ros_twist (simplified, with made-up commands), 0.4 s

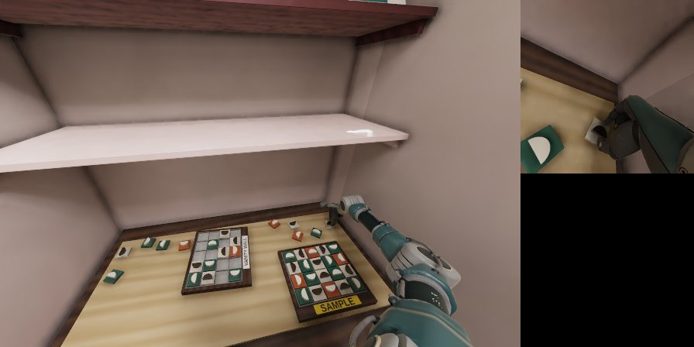R 430 -737 47, 1 0 -100, 72 -70 1, 14, tips 15 26 124, 15 67 126, 6 43 74, -10 40 66, -21 39 60. Base. Camera 124 -61 692, 70 -52 -49, -60 -80 0

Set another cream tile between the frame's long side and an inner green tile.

twist: {linear: {x: 0.003, y: -0.001, z: -0.017}, angular: {x: 0.00, y: 0.00, z: 0.00}}
gripper: {position: 0.004}
thumb: {thumb_x: 0.001, thumb_y: 0.004, thumb_z: 0.000}
index: {index_x: 0.003, index_y: -0.019, index_z: 0.001}
middle: {middle_x: 0.000, middle_y: 0.000, middle_z: 0.000}
ring: {ring_x: 0.000, ring_y: 0.000, ring_z: 0.000}
little: {little_x: 0.000, little_y: 0.000, little_z: 0.000}
cmd_vel: {linear: {x: 0.000, y: 0.000}, angular: {z: 0.000}}
